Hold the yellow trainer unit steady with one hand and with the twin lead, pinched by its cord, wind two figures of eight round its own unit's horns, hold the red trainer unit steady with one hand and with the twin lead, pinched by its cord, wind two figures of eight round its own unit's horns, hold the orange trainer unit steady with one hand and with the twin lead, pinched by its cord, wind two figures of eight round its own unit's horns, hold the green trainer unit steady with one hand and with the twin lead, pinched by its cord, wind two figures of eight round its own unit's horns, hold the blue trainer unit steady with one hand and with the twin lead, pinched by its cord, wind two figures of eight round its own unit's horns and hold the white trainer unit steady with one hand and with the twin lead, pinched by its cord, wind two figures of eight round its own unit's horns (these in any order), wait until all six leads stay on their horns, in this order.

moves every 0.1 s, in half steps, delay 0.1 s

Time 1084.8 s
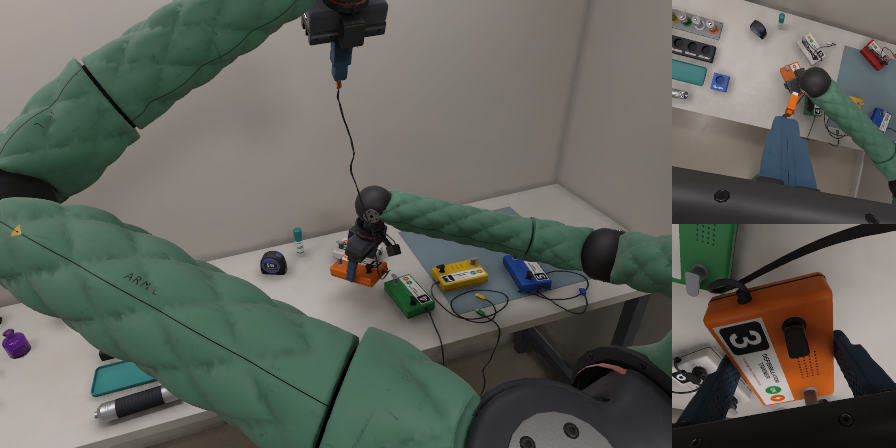C533 R498690485481597517441502419079e628658443 L496553436486589544595500530000e410555343

R445494446505538507500 L437472463500496504500
R447496446505538507500 L437472463500496504500
R447502448505536507500 L437476463500494502500
R456526459506528505500 L449500471500496502500e482522456
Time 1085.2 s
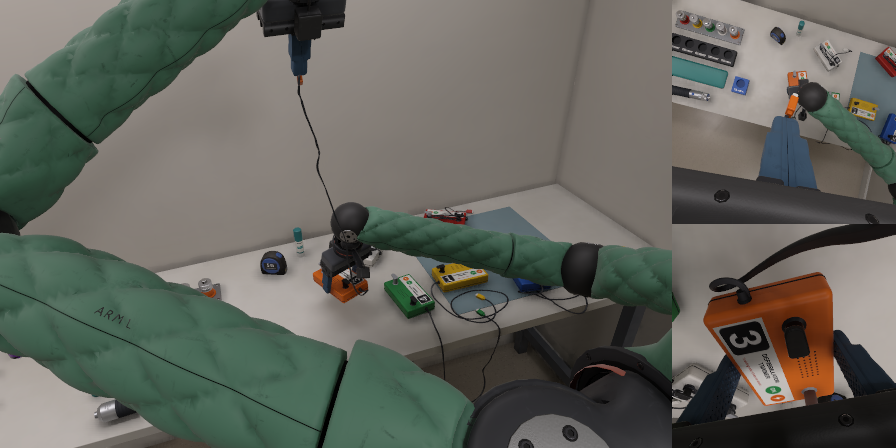C533 R484690472483595526419501442079e616663437 L479548428483588543594502533000e405557332

R469556469504520504500 L464528480500498502500e482530460
R486576482502512504500e479528472 L485548488500498502500e485532470
R499574494e490524479 L498554496
R504554500e491518485 L506542501
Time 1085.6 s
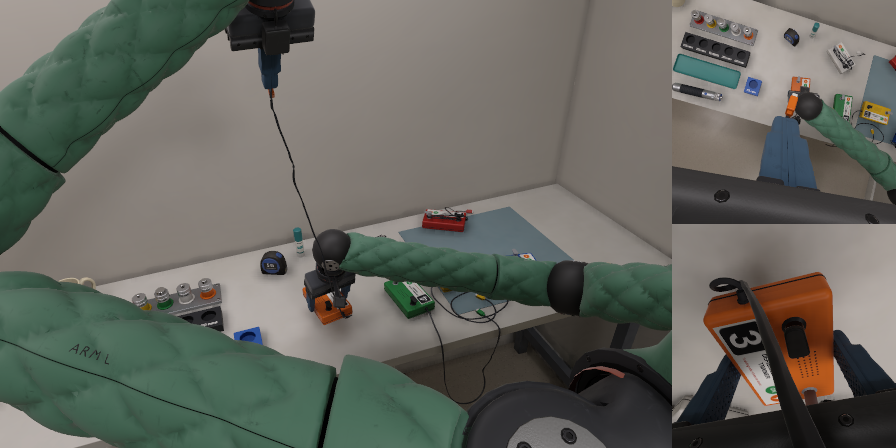C533 R476701466485594531410500456079e609669431 L470552423481588543594503535000e402561323

R504538498500500500523e489512487 L506526499
R502516498 L505510494
L503500494
hold
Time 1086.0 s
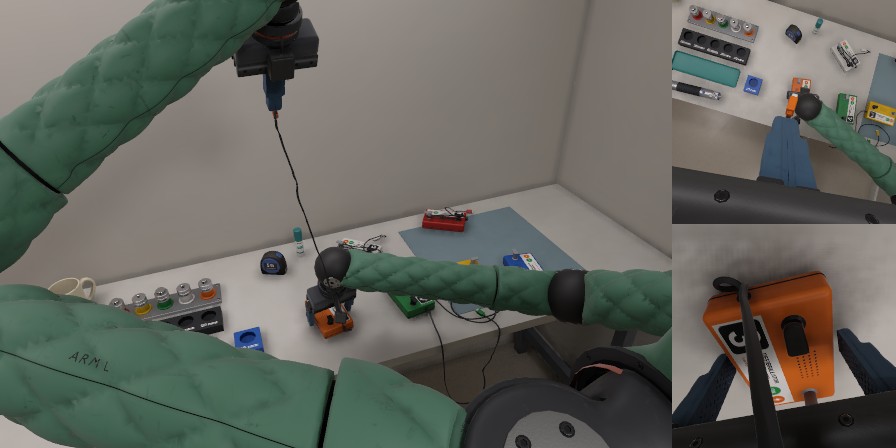C533 R477710466485594531410500456092e609672429 L470559424480588543593504535000e401564321

hold
hold
hold
R502496498
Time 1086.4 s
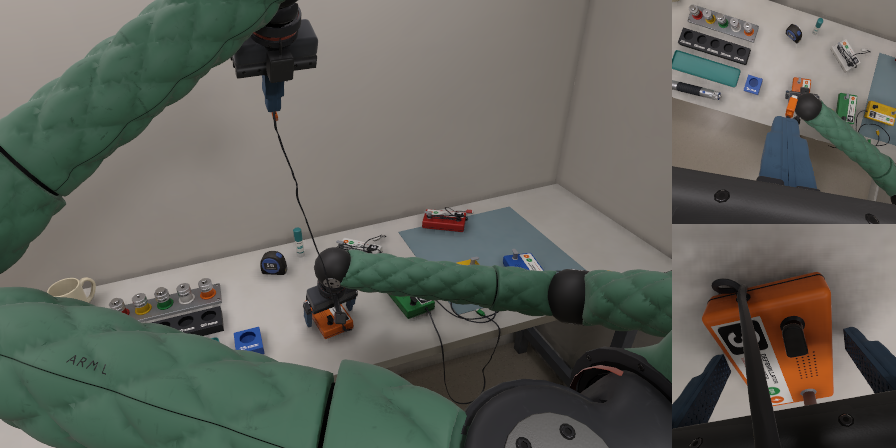C533 R477710466485594531410500456102e609672429 L470559423481588543594504535000e401564321

L506496499
R504496498 L508496499
hold
hold
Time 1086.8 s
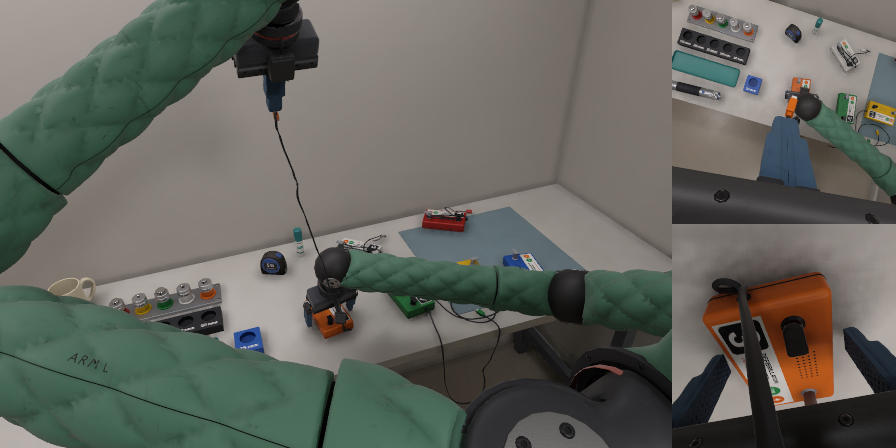C533 R477710466485594531410500456102e610672429 L470559424481588543594504535000e401564321

L504496498
hold
hold
R502450498
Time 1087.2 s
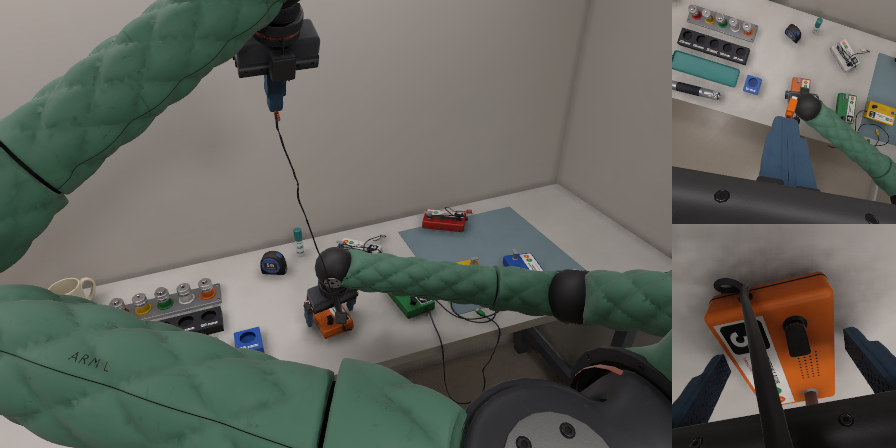C533 R477710466485594531410500456102e610672429 L471559424481588543594504535000e401564321

R502408498500502502487
R506404501495508510500
R510436501488516515472e502498504
R514464501484522520500e509514495
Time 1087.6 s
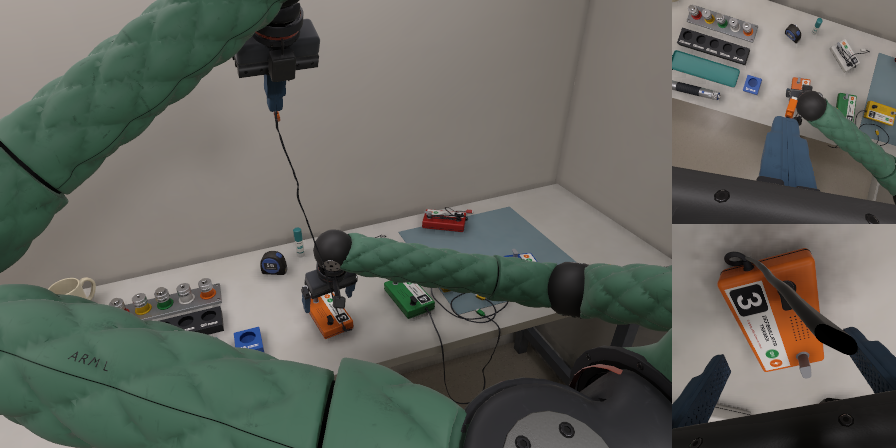C533 R477697466483594530409497459094e610669431 L470559424481588543594503535000e401564321

R514480503482526522486
R514488501482526522500
R514488501482526522485
R514486501480524522500
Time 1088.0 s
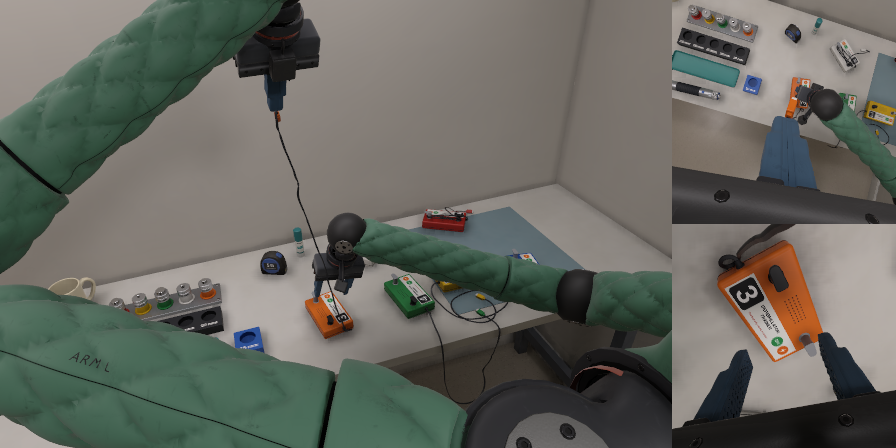C533 R479692467473594522405479477060e614674429 L471559424481588543594504535000e401564321

R514486501478526522485
R514486503478526520500
R514488503478524518485 L504496498
R516488504478524518500
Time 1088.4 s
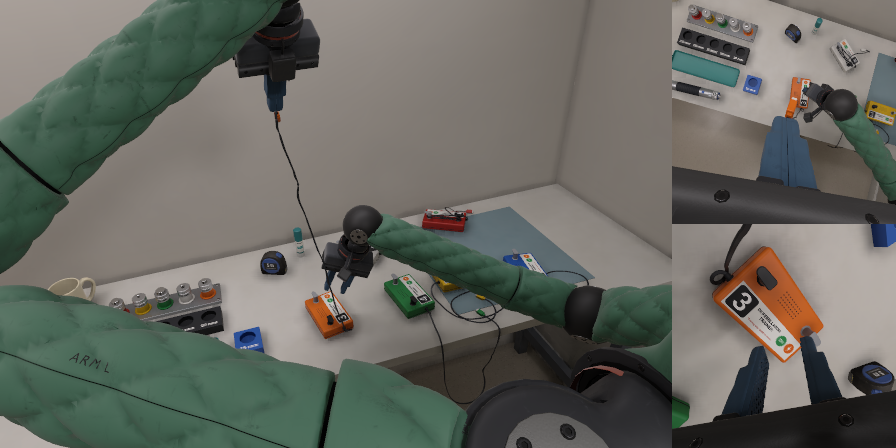C533 R482690467464592515407464496030e617681424 L471559424481588543594504535000e401564321

R514486503476524518485
R514486501474524517500
R514486501476524518500
R512490501476524516500e496520478
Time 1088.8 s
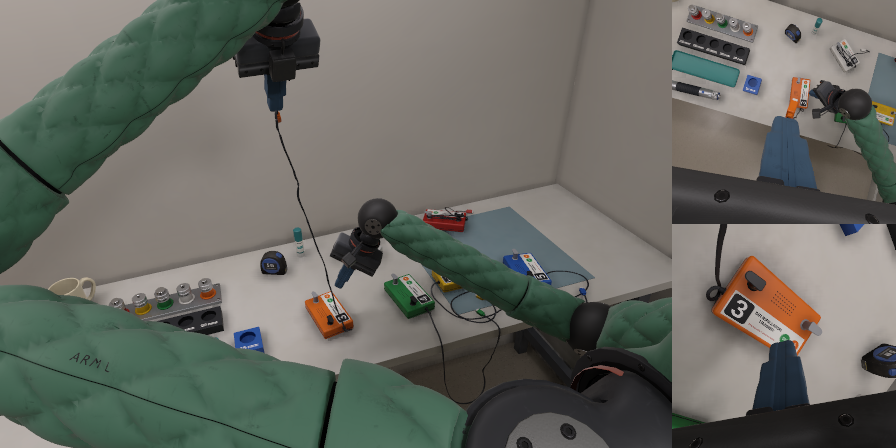C533 R485687468452588505415452522000e618687418 L471559424481588543594504535000e401564321

R510490499474526513500e492516479
R508492499473526511500
R508494497473526511500
R510496499473524509500
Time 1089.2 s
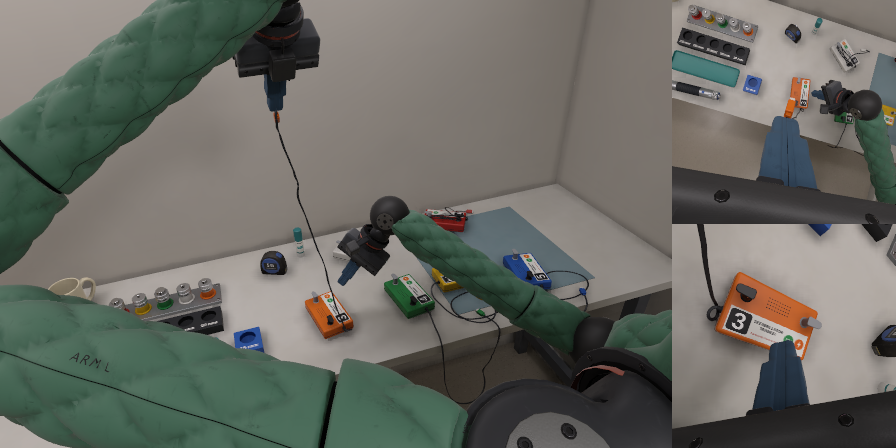C533 R486686469444583499426451546000e618692413 L471559424481588543594504535000e401564321

R510494499471524509500
R508494499471524509500
R508494499471524509500
R510494499471524507500
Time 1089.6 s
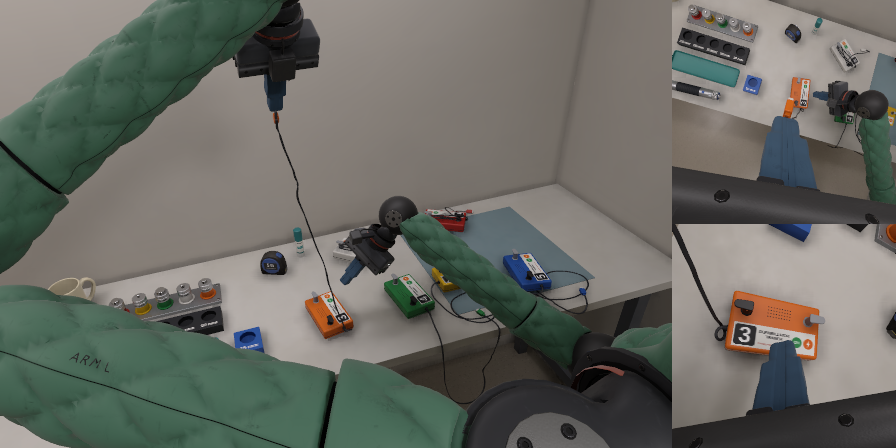C533 R488686469437578493440458568000e616697406 L471559424481588543594504535000e401564321

R510494499471524507500
R508492499469522507500
R510496499469522507500
R510494499467522507500
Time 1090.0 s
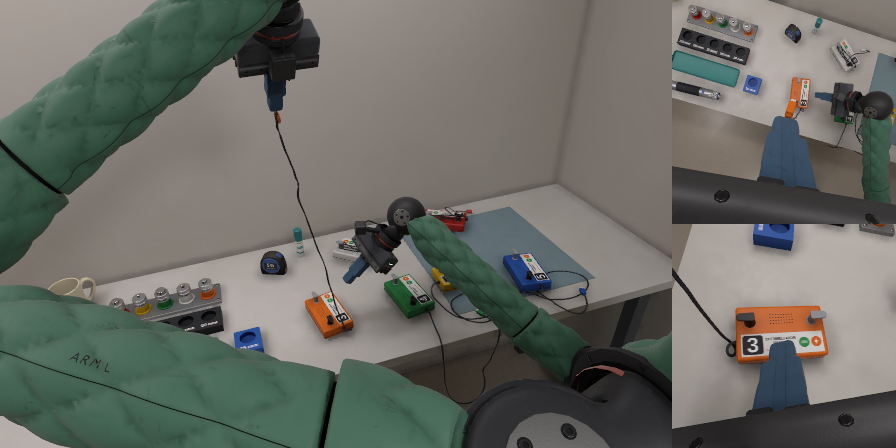C533 R489685469432573488453470583000e613700400 L471559424481588543594504535000e401564321

R510496497467520505500
R510494499467520505500
R510494501469518505500
R506496499481510504500
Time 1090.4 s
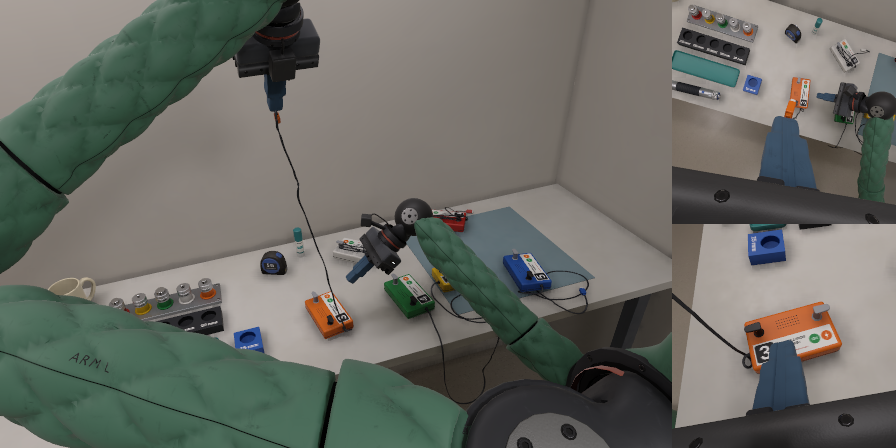C533 R491685469426565482470493595000e609703394 L471559424481588543594504535000e401564321

hold
R502496498500502500500
hold
hold
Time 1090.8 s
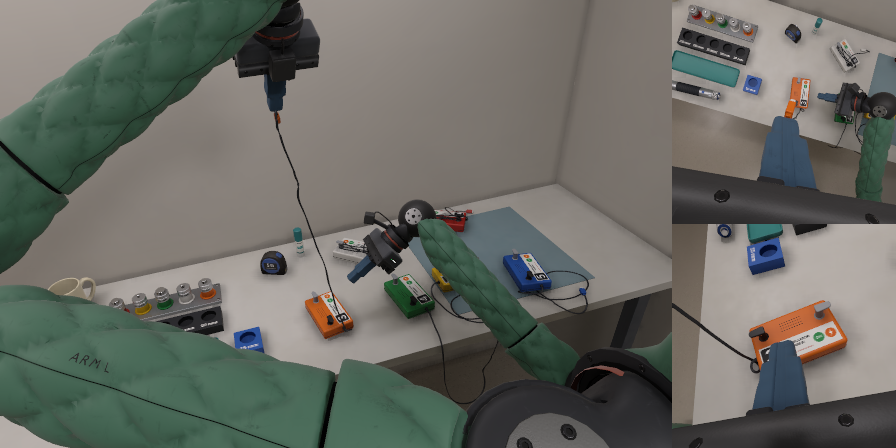C533 R492684469424562480475500597000e608704392 L471559424481588543594504535000e401564322

R474534495500498502500 L495498532
R449570491 L483500567
R445588488500498502500 L477504586
R463578492 L478506582e511504545
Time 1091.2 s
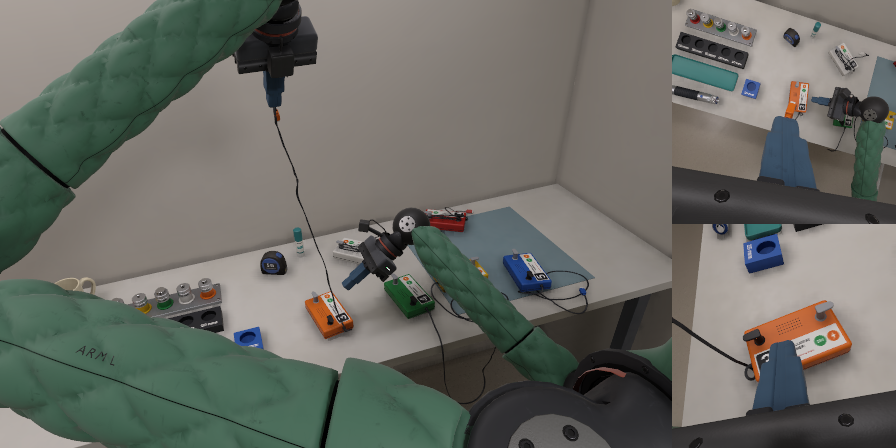C533 R486692468424562479474500597000e605704390 L469559430481588543594504535000e402564326

R482562494 L480504580e512502543
R496538496500500500500 L482500577e513502546
R502516498 L482498579e515504550
R502512498 L480502580e515506548
